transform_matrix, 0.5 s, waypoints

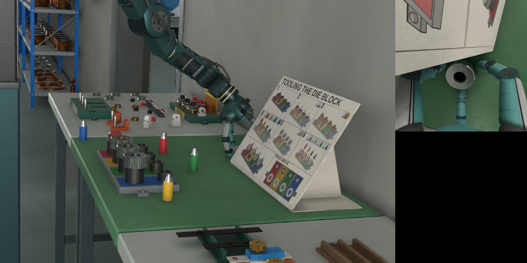R 568 108 822, 17 -10 -98, -88 43 -19, 70, tips 0 -43 152, 38 22 152, -37 22 152. Base. Camera -140 -1561 1296, 32 92 -23, 95 -31 6
matrix: -0.443 -0.881 0.165 0.568 -0.896 0.433 -0.097 0.108 0.014 -0.191 -0.981 0.822; gripper: 0.070; thumb: 0.000 -0.043 0.152; index: 0.038 0.022 0.152; middle: -0.037 0.022 0.152
base: 0.000 0.000 0.000

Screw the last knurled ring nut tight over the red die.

matrix: -0.443 -0.881 0.165 0.569 -0.896 0.433 -0.097 0.108 0.014 -0.191 -0.981 0.822; gripper: 0.059; thumb: 0.000 -0.037 0.152; index: 0.033 0.019 0.152; middle: -0.033 0.020 0.152
